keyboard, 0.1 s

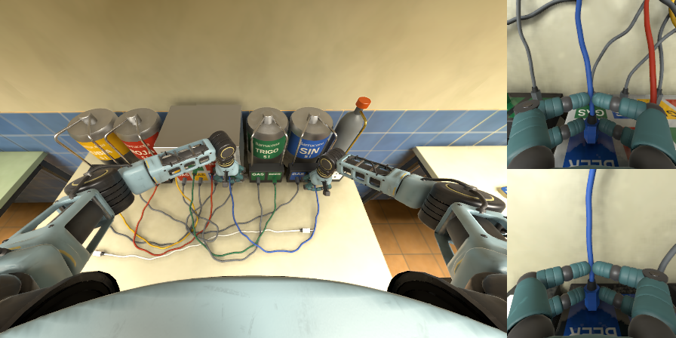R 277 690 367, 0 100 4, -100 0 -1, 1, tips 18 -8 108, 19 9 109, -19 15 108, -19 -15 108. L -97 607 360, -1 100 4, -100 -1 -2, 1, tips 18 8 108, 19 -9 108, -19 -14 107, -19 15 108. Base. Head 0 56. Camera 717, 0 83 56, 100 0 0

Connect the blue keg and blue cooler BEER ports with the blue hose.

R> w2 x1 L> r1 w2 x1
